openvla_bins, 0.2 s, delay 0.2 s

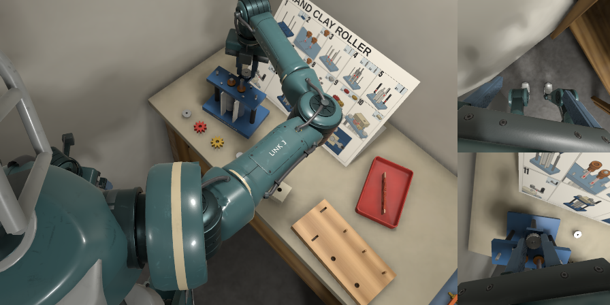R 48 -219 1030, -3 45 89, 97 24 -9, 27. L -376 86 1018, -1 29 96, 99 13 -3, 110. Base. Camera 981, 3 -45 -89

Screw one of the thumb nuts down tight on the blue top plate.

128 127 129 127 145 163 49 128 128 128 128 128 128 255 128 128 128
